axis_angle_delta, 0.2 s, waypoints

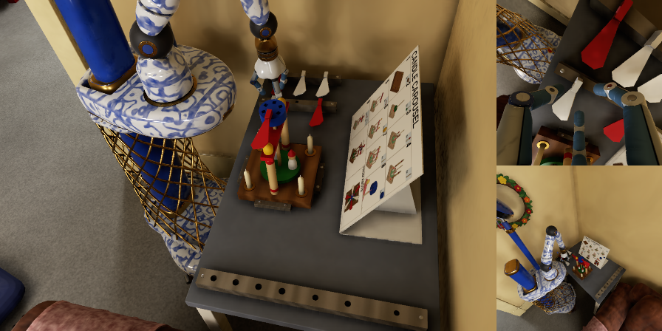R 278 208 860, -3 9 -100, 96 29 -1, 52, tips 0 -34 146, 29 17 147, -29 17 147. Base. Camera 839 -630 1694, -43 49 -75, 84 52 -14

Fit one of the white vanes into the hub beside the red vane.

position: 0.0 0.0 -1.2; rotation: 0.26 -0.36 -0.90 0.6; gripper: 4.2; thumb: 0.0 0.5 0.0; index: -0.5 -0.3 -0.1; middle: 0.5 -0.3 -0.1
